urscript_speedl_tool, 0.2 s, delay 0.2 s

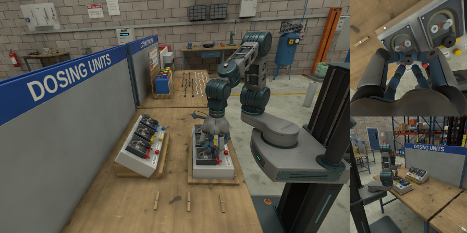R 144 476 603, 0 100 0, 97 0 23, 29, tips 0 -24 158, 24 0 157, 0 24 158, -24 0 157. Base. Camera 612, -2 46 89, 100 5 0

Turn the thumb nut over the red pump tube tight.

speedl(in_tool([0.003, 0.002, 0.002, -0.02, 0.00, -0.04]), a=5)
rq_move(208)
set_thumb([0.000, 0.000, 0.000])
set_index([0.000, 0.000, 0.000])
set_middle([0.000, 0.000, 0.000])
set_ring([0.000, 0.000, 0.000])
set_base([0.000, 0.000, 0.00])
